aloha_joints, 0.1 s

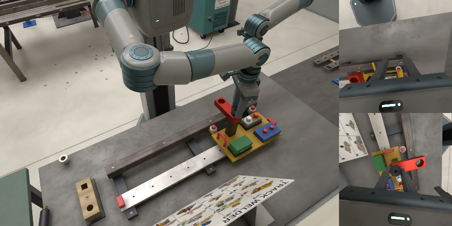R joints 85 13 -95 94 -96 85 -162, 575 27 209, 0 0 -100, -90 43 0, 37. L joints 88 46 -108 134 75 -77 88, 424 202 177, -1 0 -100, 4 100 0, 50. Torso joints 831. Base. Camera 926 -448 835, -58 30 -76, 51 86 -5
[1.529, 0.804, -1.890, 2.339, 1.303, -1.343, 1.532, 0.39, 1.482, 0.220, -1.657, 1.648, -1.668, 1.477, -2.835, 0.29, 0.831, 0.000, 0.000, 0.000]

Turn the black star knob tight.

[1.529, 0.804, -1.890, 2.339, 1.303, -1.343, 1.533, 0.39, 1.482, 0.223, -1.657, 1.655, -1.669, 1.477, -2.831, 0.00, 0.831, 0.000, 0.000, 0.000]
